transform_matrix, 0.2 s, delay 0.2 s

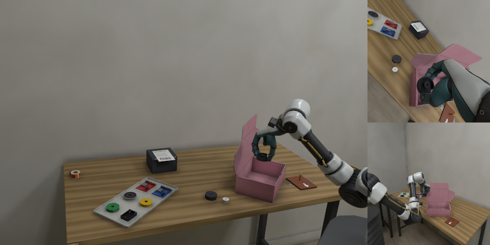R 472 -371 1005, 0 0 -100, 95 -30 0, 41, tips 15 18 124, 24 74 125, 6 74 126, -10 43 56, -22 42 51. Base. Camera 53 755 1510, 54 -78 -32, -81 -59 4
matrix: 0.298 0.955 0.003 0.472 0.955 -0.298 0.003 -0.371 0.004 0.002 -1.000 1.005; gripper: 0.041; thumb: 0.015 0.018 0.124; index: 0.024 0.074 0.125; middle: 0.006 0.074 0.126; ring: -0.010 0.043 0.056; little: -0.022 0.042 0.051
base: 0.000 0.000 0.000

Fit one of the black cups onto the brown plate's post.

matrix: 0.582 0.813 0.005 0.457 0.813 -0.582 0.000 -0.427 0.003 0.004 -1.000 0.983; gripper: 0.026; thumb: 0.016 0.036 0.121; index: 0.023 0.066 0.124; middle: 0.006 0.065 0.123; little: -0.022 0.041 0.051
